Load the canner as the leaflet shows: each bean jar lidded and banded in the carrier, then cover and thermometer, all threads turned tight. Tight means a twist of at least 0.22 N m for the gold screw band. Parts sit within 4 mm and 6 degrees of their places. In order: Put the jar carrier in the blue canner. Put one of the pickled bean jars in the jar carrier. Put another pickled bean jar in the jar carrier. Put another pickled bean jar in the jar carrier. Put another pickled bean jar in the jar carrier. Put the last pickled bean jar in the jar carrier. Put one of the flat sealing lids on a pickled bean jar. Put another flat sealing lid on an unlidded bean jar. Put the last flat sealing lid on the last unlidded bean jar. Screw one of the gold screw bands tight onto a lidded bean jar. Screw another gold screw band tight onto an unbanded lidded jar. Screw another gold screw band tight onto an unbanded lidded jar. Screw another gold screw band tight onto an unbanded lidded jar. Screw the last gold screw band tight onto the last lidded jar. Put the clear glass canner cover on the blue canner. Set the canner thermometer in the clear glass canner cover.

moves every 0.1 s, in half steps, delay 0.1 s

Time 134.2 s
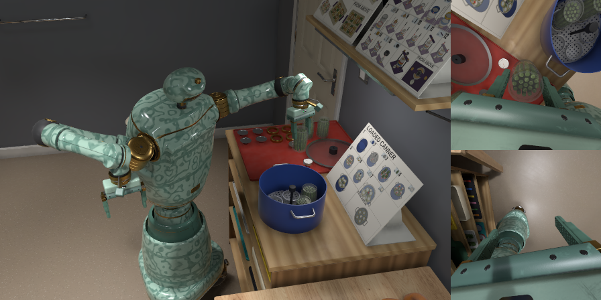C533 R419726510499600500409500459110e354668543 L578717608508599488414501448060e568693681

L451498386498516501500
L451498386500518500500e502498390
L451498386500518500500e494502388
L453498384499518498500e485502385
L452498387497516499500
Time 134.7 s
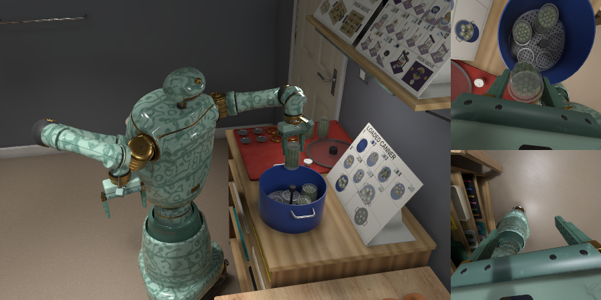C533 R419726510499600500409500459110e354668542 L565717577506599487407500463060e569690651

L452500387498516501500
L454506393500516500500
L463530417499514498500
L476556444
L489574473498504501500e497564481
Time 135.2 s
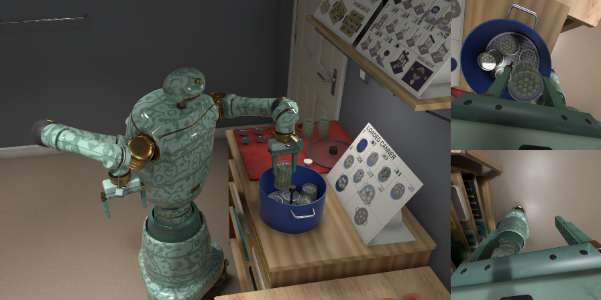C533 R419727510499600500409500459110e354668543 L553720549504599487403501477060e560692624

L496580493
L498586501
L499582503
L499566503
L498548501
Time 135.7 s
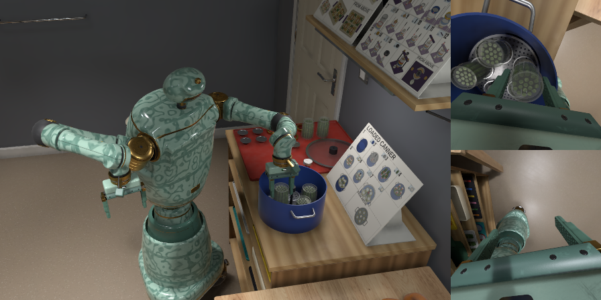C533 R419727510500600500409500459110e354668543 L552742545503599485402500479060e561708622

L498522501
hold
L498496501
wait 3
L501498502
L502502503
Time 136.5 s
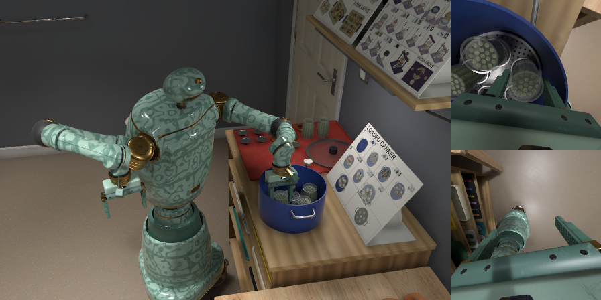C533 R419727510500600500409500459110e354668542 L552749545503599485402500479060e561713623

L502506503
L499506503
L498506501
L498506501
L498506501
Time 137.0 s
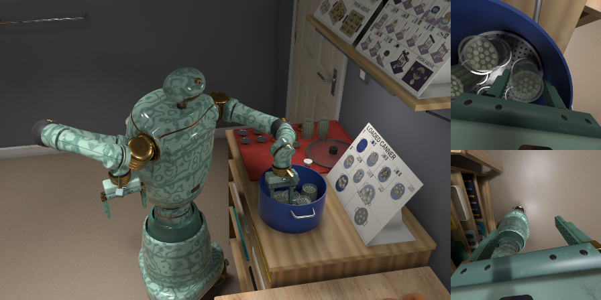C533 R419727510500600500409500459110e354668542 L552751545503599485402500479060e561715623

L501506502
L501506502
L498504501
L498506501502500499510
hold
